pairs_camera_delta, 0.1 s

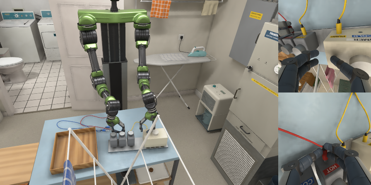R -132 287 1320, 46 75 47, 88 -44 -15, 4, tips 0 -12 143, 12 7 146, -12 11 146. L 41 262 1248, -38 89 25, 92 37 9, 26, tips 0 22 145, 12 -21 146, -12 -21 147. Base. Camera 1889, 4 -83 -55

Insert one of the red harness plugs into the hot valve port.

R: position x=+2 y=+7 z=-10 rotation rx=-0.5 ry=+0.3 rz=+0.1 grip=-4 thumb thumb_x=+0 thumb_y=+30 thumb_z=-19 index index_x=+0 index_y=-26 index_z=-16 middle middle_x=+0 middle_y=-26 middle_z=-14 | L: position x=-1 y=+15 z=+15 rotation rx=+1.8 ry=-0.6 rz=+0.9 grip=+26 thumb thumb_x=+0 thumb_y=+27 thumb_z=+3 index index_x=+0 index_y=-1 index_z=+0 middle middle_x=+0 middle_y=+0 middle_z=+0 | base forward=+0 left=+0 turn_left=+0.0
